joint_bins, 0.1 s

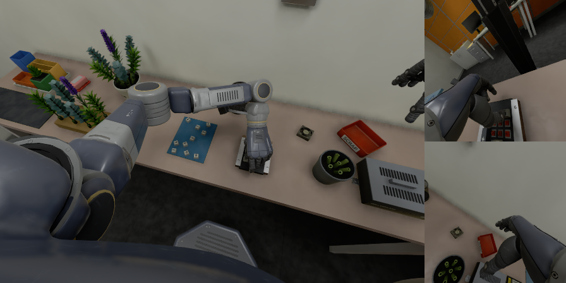R joints 59 81 -52 98 65 -96 25, 515 -314 1165, 0 0 -100, 100 0 0, 96, tips 15 -12 123, 21 106 124, 4 106 125, -13 107 122, -28 104 102. L joints 7 68 -87 59 113 -95 -107, 381 -25 901, -13 -6 -99, 92 36 -15, 25, tips 16 -20 123, 15 -75 125, 6 -44 74, -10 -40 66, -21 -39 60. Torso joints 622. Base. Head 17 59. Camera 96 20 1468, 49 15 -86, 30 -95 0

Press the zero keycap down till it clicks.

128 128 128 128 128 128 128 255 128 128 128 128 128 128 128 128 128 128 128 128 128 128 128 127 128 128 126 128 128 127 70 128 128 128 128 128 128 128 128 128 128 128 128 128 128 128 128 128 128 128 128 128
